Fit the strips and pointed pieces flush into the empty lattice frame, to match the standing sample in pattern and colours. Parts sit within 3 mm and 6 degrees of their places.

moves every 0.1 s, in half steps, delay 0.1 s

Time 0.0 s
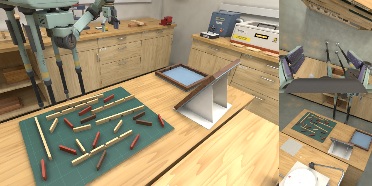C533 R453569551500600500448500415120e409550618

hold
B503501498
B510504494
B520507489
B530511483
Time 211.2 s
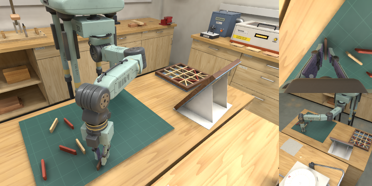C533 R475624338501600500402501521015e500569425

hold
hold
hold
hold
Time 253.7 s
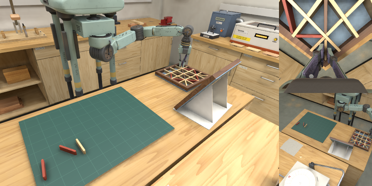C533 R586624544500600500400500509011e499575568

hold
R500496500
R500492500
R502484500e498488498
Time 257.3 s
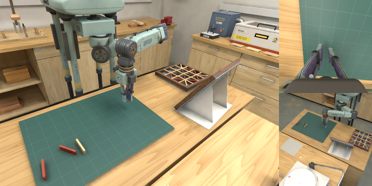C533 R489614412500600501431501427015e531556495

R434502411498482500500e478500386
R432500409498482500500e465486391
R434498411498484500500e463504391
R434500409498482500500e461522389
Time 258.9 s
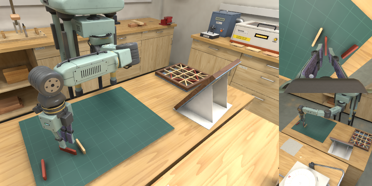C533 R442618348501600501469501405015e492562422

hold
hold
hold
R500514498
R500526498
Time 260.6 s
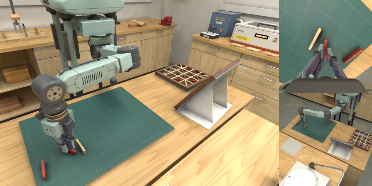C533 R442624347501600501468501405007e493566421

R500496500
R500478500e499484506
R503460507e502474510
R522452532e528472527
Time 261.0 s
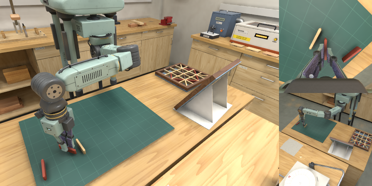C533 R442621347500600500468500405007e493565421

R544456559500498500500e556470550
R560470578500496502500e576474569
R563486588e578480577
R568496593502496500500
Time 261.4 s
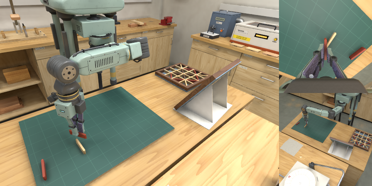C533 R451614360500600499470499405007e503559431

R566500593502496500500
R569502595
R569502597502496502500e561496596
R569500595e554494602
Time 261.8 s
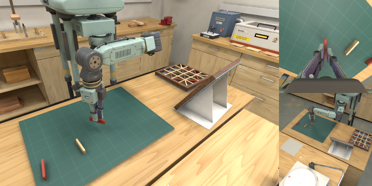C533 R465613380500600499472499404007e518557449

R566500593502496500500
R568500593504496499500
R568500593502496500500
R569500595502496500500e528510617
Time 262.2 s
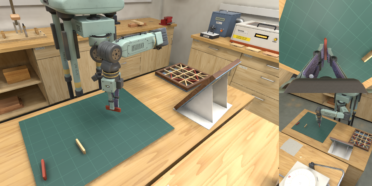C533 R479613399500600500475500403007e528557472

R567502595e521512620
R569500595502496502500e513518624
R568500593e505522621
R568500593502496500500
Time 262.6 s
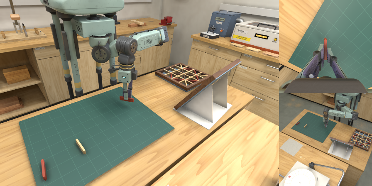C533 R493613419500600499477499403007e533560497

R569502595
R566500593502496500500
R566500593e471528615
R568500593502496500500e454504614
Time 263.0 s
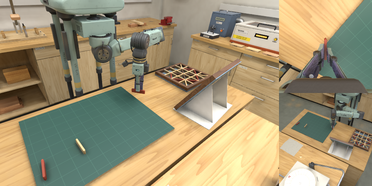C533 R507613439500600500480500402007e531567522

R568500593e444494612
R566500593502496500500e441498599
R566500591e436490590
R566500591502496500500e434494584
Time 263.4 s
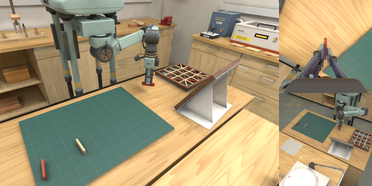C533 R520613459500600500482500402007e519568546

R566500593e440510572
R566500591500496500500e440502560
R568500591e440486550
R566500591502496498500e447494543
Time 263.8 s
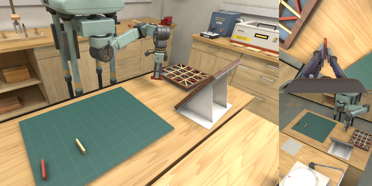C533 R534613479499600500484500401007e506568561

R566500591502496498500e460510534
R566500591e465512529
R568500593502496500500e461482522
R568500593e468478514
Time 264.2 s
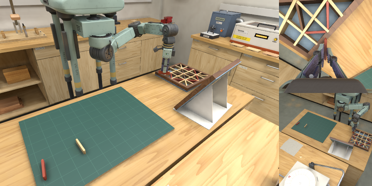C533 R548613498499600500486500401007e496569569

R566498591502496498500e481494510
R568500591500496498500e491508508
R568502593e497510505
R566506589502496500500e506510499
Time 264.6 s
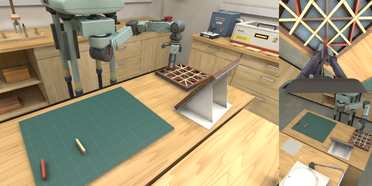C533 R562613518499600500489499401007e491567572

R560510580e509508496
R546516559502498498500
R529520537
R513514516
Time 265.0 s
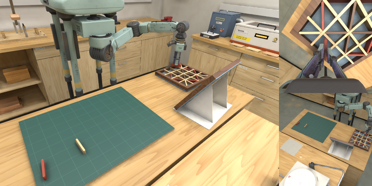C533 R573616533500600500491500400007e492569571

R505506503
hold
hold
R500502498
R499506496
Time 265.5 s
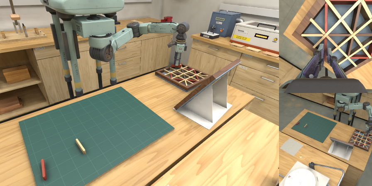C533 R574617535500600500491500400007e493571572

R499510496
R500510498500500498500
R500510500
R500510500
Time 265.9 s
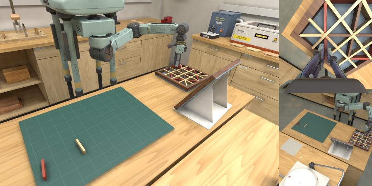C533 R574619534501600500491500400007e492572572

R500510500
R500510498
R500512498
R500512500
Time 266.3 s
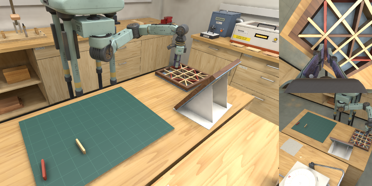C533 R574621534501600500491500400007e492573572

R500512500
R500510500
R500508500
hold
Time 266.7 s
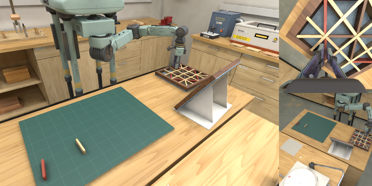C533 R574623534501600500491500400007e492574573

hold
R500502498500500500510
R500502498500500500505
hold
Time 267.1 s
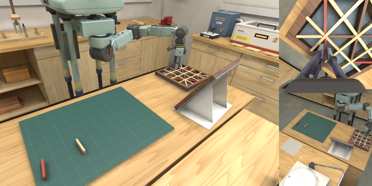C533 R574624534501600500491500400008e492574573

hold
R500498502
R500496502
R500492500
R500484500
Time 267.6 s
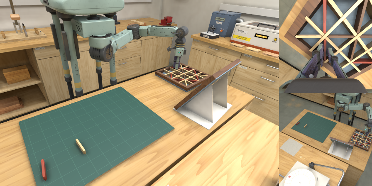C533 R574624534501600500491500400012e492575573

R500478498500500500503e501480496
R494472491
R484468479500502500500
R467470453500506500500
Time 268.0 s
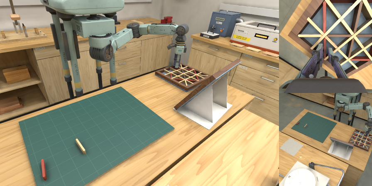C533 R573618533501600500491500400015e492571572

R450478430500510500500
R439490416500512502500e496486499
R434496411500512502500e501486496
R434500409500512502500e509490492
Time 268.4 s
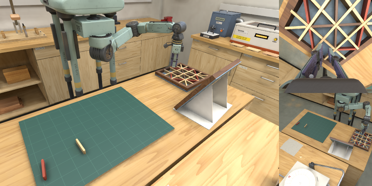C533 R564615520501600500485501401015e491569572

R435500406498512500500e512490490
R436500408498512500500e518492486
R436500410498512502500e525490481
R434500407498512502500e532486474
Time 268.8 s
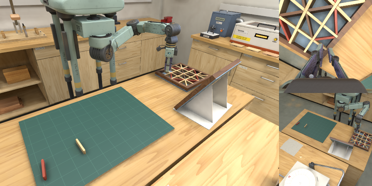C533 R551614501502600501477501403015e493566570

R434500407498512502500e537486469
R434500407498514500500e540486464
R436500408498512500500e544482455
R436500410498512502500e547480448
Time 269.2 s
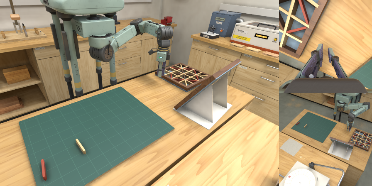C533 R537614481501600501468501405015e501563564

R436500408498512502500e551478437
R436500410500512500500e551476433
R434500407498512500500e553478423
R434500409498512502500e559498416
